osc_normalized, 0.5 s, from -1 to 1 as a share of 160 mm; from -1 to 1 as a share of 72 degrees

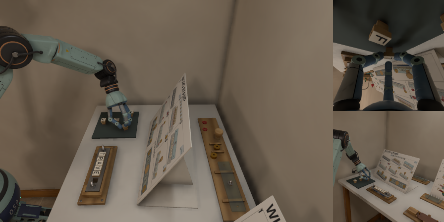R 491 179 41, 25 -53 -81, 96 1 29, 19, tips 0 -20 146, 16 12 146, -11 6 143. Base. Camera 547 -558 618, 14 81 -58, 99 -17 1

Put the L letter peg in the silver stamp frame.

[-0.032, -0.073, 0.279, 0.070, -0.057, -0.102, 0.94, 0.000, 0.006, 0.000, 0.008, -0.005, 0.007, 0.000, 0.000, 0.000, 0.000, 0.000, 0.000]
